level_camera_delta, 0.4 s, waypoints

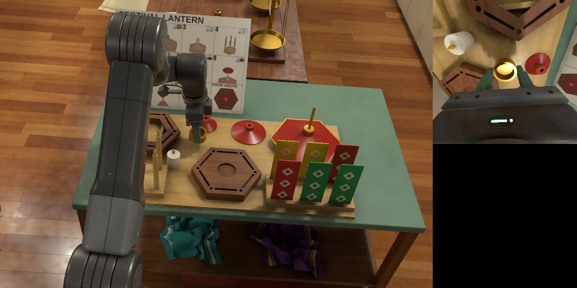R 2 967 1010, 9 100 0, 4 0 100, 51. Base. Camera 1039, 4 71 71, 100 -6 0

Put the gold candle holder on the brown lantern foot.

R541470441500499500490 B500500500
